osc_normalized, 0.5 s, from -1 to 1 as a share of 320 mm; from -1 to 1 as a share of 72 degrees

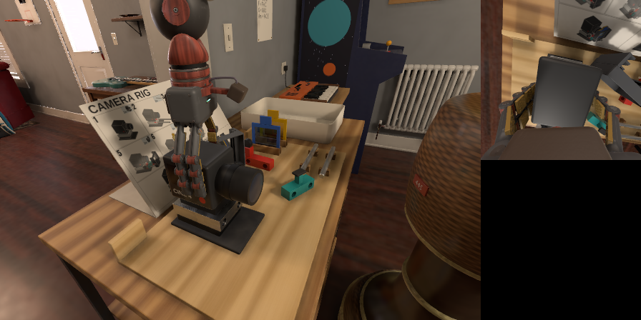R 693 154 140, 1 -1 -100, -9 -100 1, 100. Camera 542 529 394, 17 -85 -50, -98 -17 -6

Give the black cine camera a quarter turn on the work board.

[0.003, 0.001, -0.001, 0.002, -0.001, 0.002, -0.73]
